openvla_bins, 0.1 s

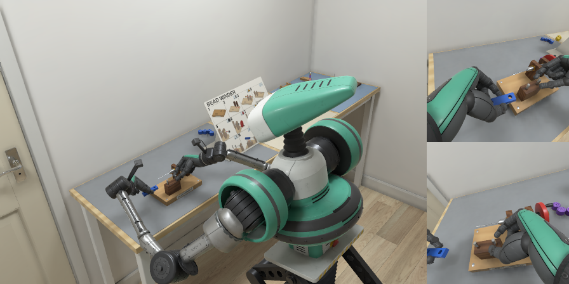R -151 140 1562, -63 77 5, -40 -38 83, 9, tips 16 30 125, 15 63 126, 6 43 67, -10 41 60, -22 40 54. L -251 185 1469, 60 44 67, 55 38 -74, 6, tips 16 -30 124, 16 -59 126, 7 -44 66, -10 -42 59, -21 -40 54. Base. Camera 1773, -6 -87 -50

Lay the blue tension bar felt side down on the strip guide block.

128 128 128 128 128 128 29 128 128 128 128 128 128 128 128 129 128 128 130 128 128 128 128 128 128 128 128 128 0 128 128 128 128 128 128 128 128 128 128 128 128 128 128 128 128 128 128
